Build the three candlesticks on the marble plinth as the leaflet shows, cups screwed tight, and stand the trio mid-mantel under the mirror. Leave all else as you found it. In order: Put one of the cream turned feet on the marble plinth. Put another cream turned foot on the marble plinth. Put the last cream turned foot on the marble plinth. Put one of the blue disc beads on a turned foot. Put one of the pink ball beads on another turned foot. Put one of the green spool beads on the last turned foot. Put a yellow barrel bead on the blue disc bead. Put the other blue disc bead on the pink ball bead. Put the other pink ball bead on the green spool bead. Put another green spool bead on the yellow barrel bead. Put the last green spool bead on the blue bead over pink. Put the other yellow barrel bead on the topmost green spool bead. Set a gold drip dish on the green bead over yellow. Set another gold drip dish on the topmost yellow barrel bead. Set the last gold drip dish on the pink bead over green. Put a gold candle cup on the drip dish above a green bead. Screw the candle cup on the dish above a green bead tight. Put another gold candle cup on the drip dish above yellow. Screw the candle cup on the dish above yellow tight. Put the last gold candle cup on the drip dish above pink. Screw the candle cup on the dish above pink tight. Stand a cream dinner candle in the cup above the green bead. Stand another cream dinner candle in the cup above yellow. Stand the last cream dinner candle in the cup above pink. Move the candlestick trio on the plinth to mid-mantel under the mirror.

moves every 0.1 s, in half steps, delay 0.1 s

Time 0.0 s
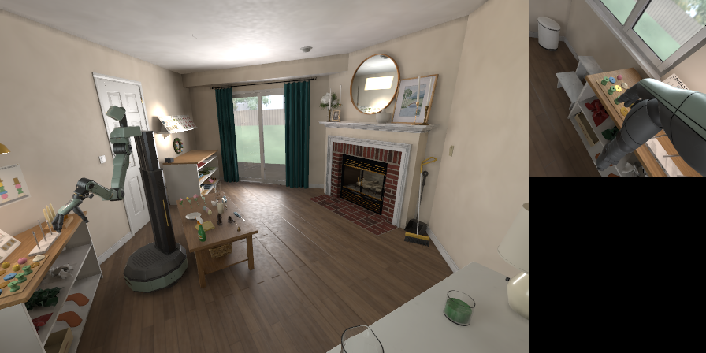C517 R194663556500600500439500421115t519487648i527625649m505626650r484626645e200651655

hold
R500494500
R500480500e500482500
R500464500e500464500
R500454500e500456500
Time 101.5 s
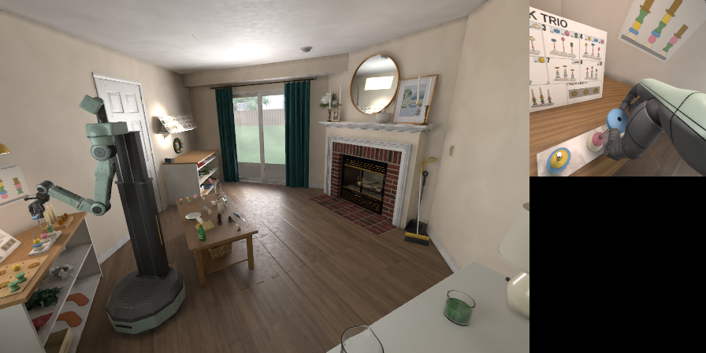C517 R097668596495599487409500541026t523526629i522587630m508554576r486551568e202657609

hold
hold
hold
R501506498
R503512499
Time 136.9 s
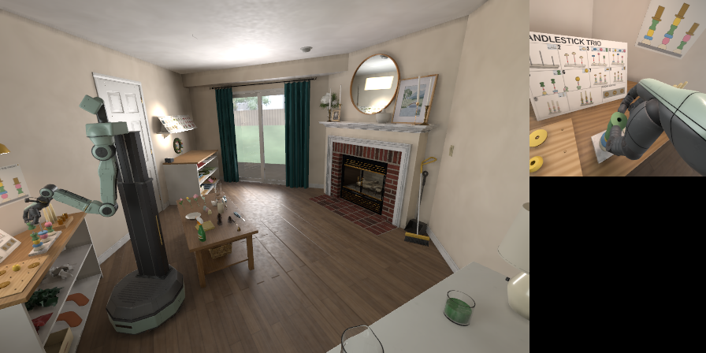C517 R111666573489594469407501536016t522532629i524579630m508554576r487551567e215660609

R451470583502506501500
R460476571502506501500
R468486556502504501500
R479500537
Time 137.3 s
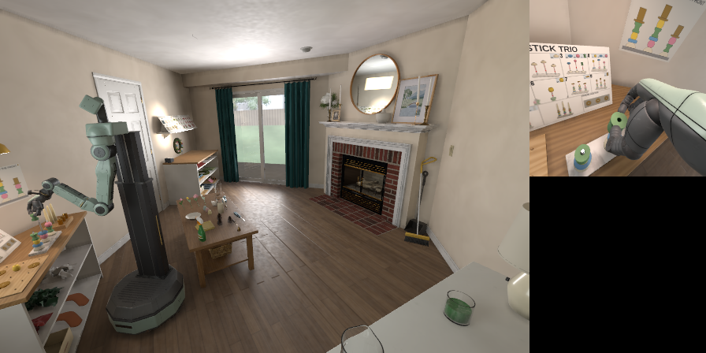C517 R100660590488594470408501540016t522532629i524579630m508554576r487551567e205658610

R490512517502502501500
R497516505
hold
hold
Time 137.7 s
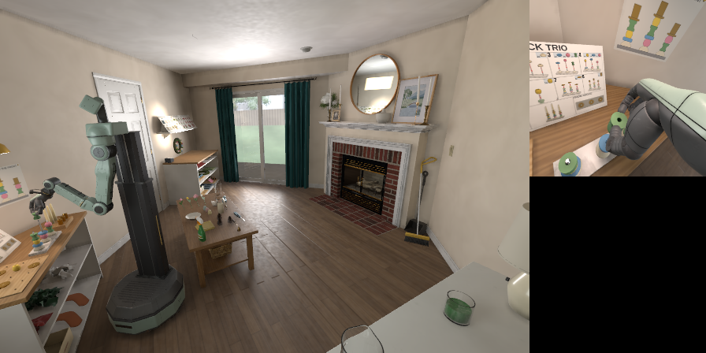C517 R097661596487595470409500540016t522532629i524579630m508554576r487551567e204658611

hold
hold
hold
R500504500499500497500
R500510500498500495500
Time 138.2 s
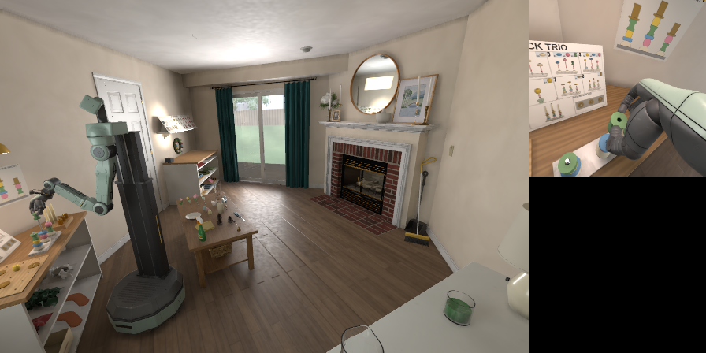C517 R097662596487595470409500541016t522532629i524579630m508554576r487551567e205658611

R499512502
R500514500
R503516499
R503520499
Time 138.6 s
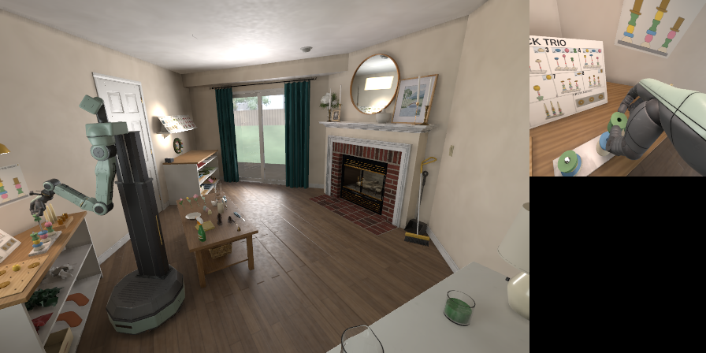C517 R097665596489595470409503541016t522532629i524579630m508554576r487551567e204658611

R500534500t502508497i501491497
R500552500
R500564500
R500566500
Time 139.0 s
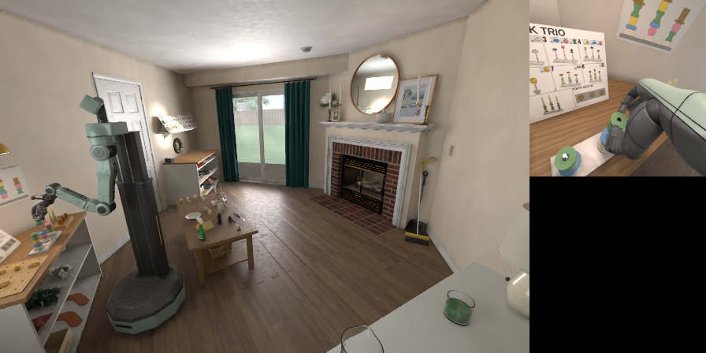C517 R097674596490595470409503540016t523532629i523579631m508554576r487551567e208659612

R500554500
R500542500
R500530500
R500520500t500506498i501493498
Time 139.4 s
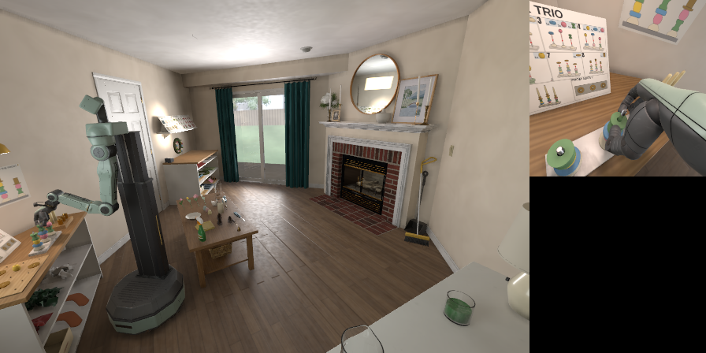C517 R097685596489595470409503540016t524532629i523579631m508554576r487551567e213659612

R500510500t500502499i500498499
Rt500499500i500500499
Ri500501500
Rt500499500
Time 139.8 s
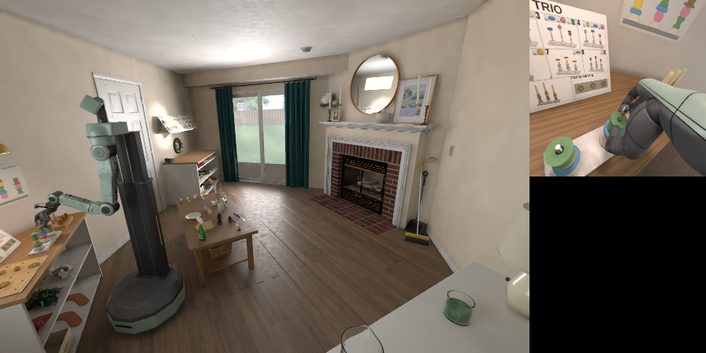C517 R097687596489595470409502541017t524531629i523581631m508554576r487551567e214660612

Rt500499500i500501500
Rt500496501i500503500
Rt500494501i500506499m500499504r500499503
Rt499496499i499504499m500499507r500497507
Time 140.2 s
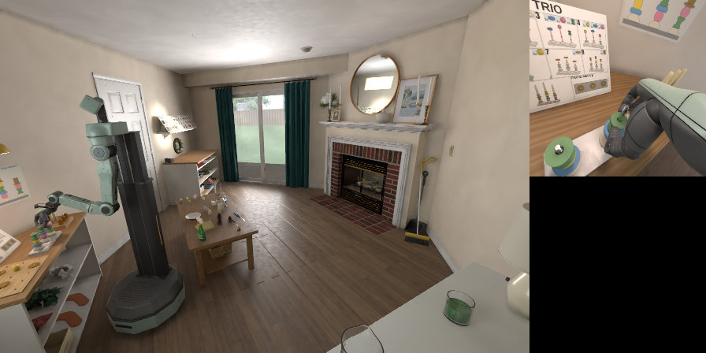C517 R097687596489595470409502541022t523528630i523583631m508554576r487551568e214660612

Rt499500499m500500507r500497508
Rm500500507r500499507
Rm500500506r500500505
Ri500499500m500500505
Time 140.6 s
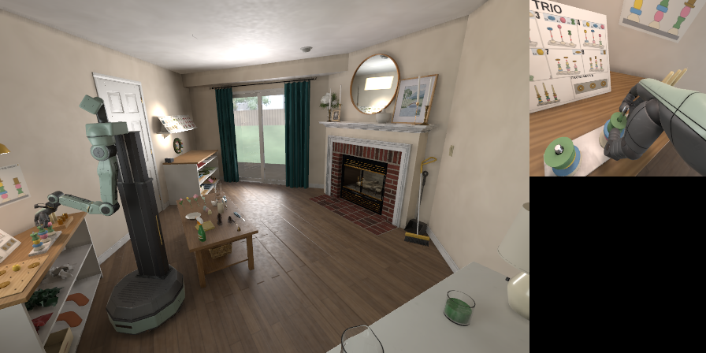C517 R097687596489595470409502541024t522526629i522587630m508553586r487548577e214660612

Rm500500503r500500502
hold
R500498500
R500490500
R500476500
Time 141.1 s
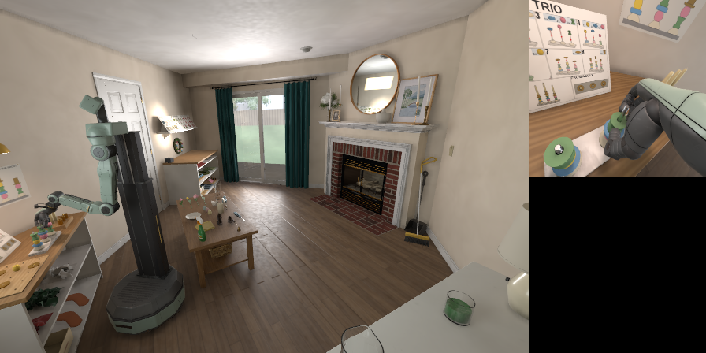C517 R097687596489595470409502541024t522527629i522586630m508553589r487548580e214660612

R500458500
R501444498501498498500
R503446490501496498500
R506456481500496500500
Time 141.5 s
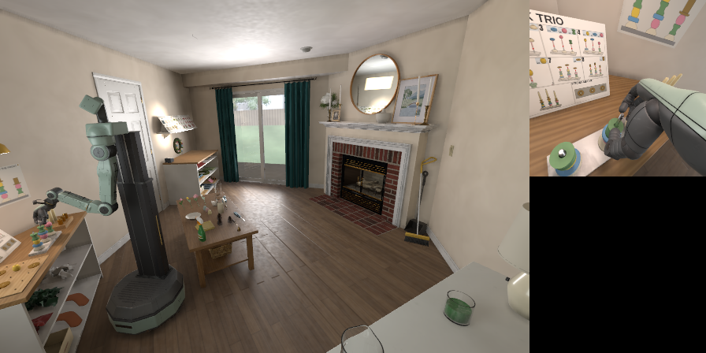C517 R097678596489595470408502540024t522527629i522586630m508553589r487548580e211659612

R516470456500494500500
R525480431500492500500
R530490414500492500500
R533498406500492500500
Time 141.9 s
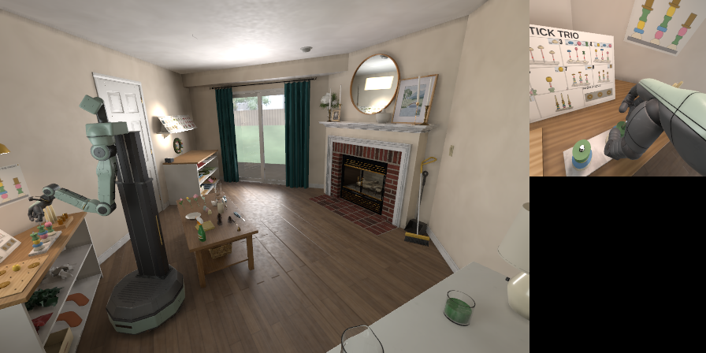C517 R101671586490595470407502536024t522527629i522586630m508553589r487548580e210659610

R532506403499492502500
R533514406497492501500
R532524408498492499500
R531534409500492500500
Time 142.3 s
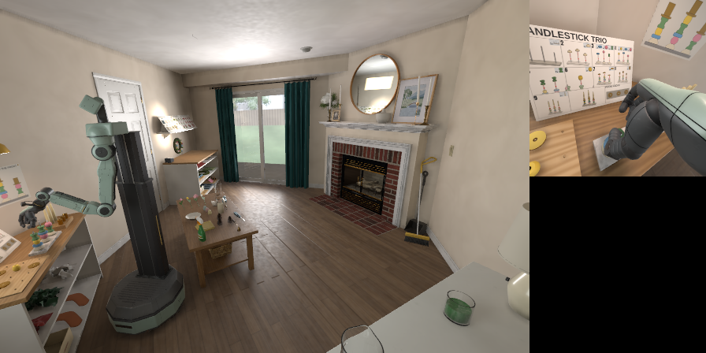C517 R108672565491595469405501531024t522527629i522586630m508553589r487548580e213659607

R530542411499492502500
R529548416497492501500
R529554420497492501500
R528558422499492502500
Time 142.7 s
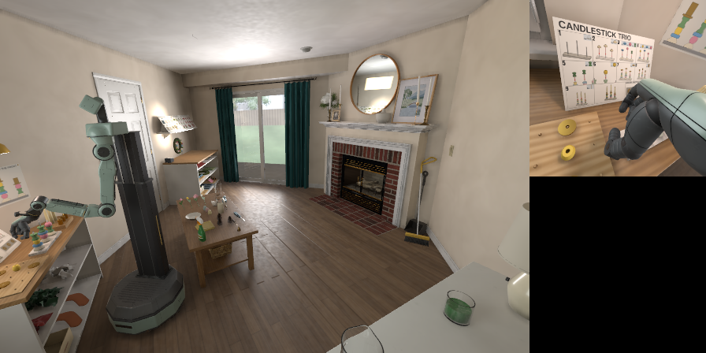C517 R114681546493595469403501526024t522527629i522586630m508553589r487548580e215659605

R528560422499492502500
R526560425497492501500
R519560442498494499500
R513556461500496500500
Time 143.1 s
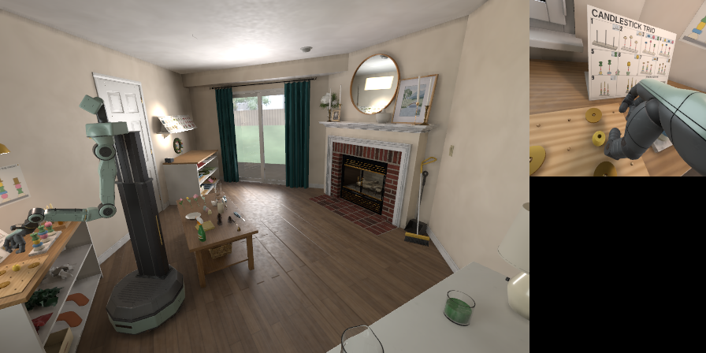C517 R121694528494595468402500520024t522527629i522586630m508553589r487548580e217659602

R507542479
R502528492497498501500
R500514500
hold
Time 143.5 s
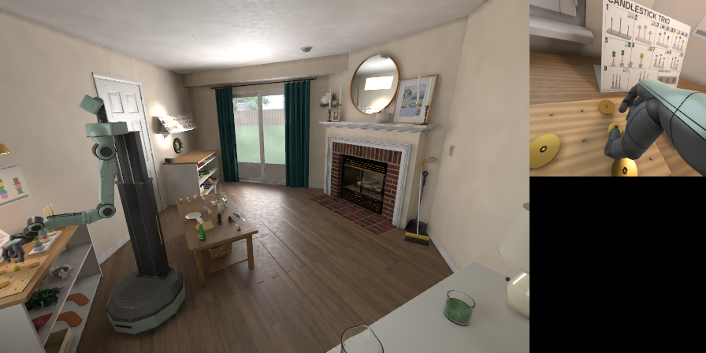C517 R123704522494595468402500518024t522527629i522586630m508553589r487548580e216659601

hold
hold
hold
R499512502
R499524502
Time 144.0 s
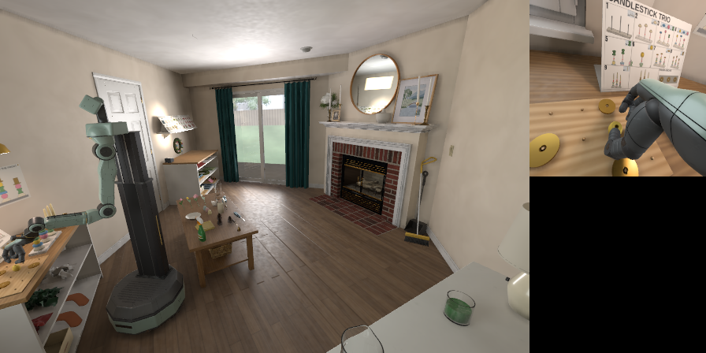C517 R123704523494594468402500518024t522527629i522586630m508553589r487548580e217659601

R501536503
R499538502
R499532502
R500522500
